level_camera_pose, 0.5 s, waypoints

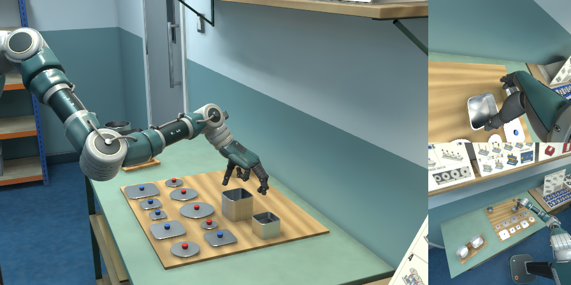R 76 574 1345, 0 99 10, 96 3 -29, 96, tips 15 -12 123, 21 106 124, 4 91 125, -13 106 122, -21 37 55. Base. Camera 1510, -1 32 95, 100 2 0
R519643586500599510596503471096t500500500i500500500m500500500r500500500l500500500 B500500500

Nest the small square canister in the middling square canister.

R520649571501599511591504460096r499500500l500499500
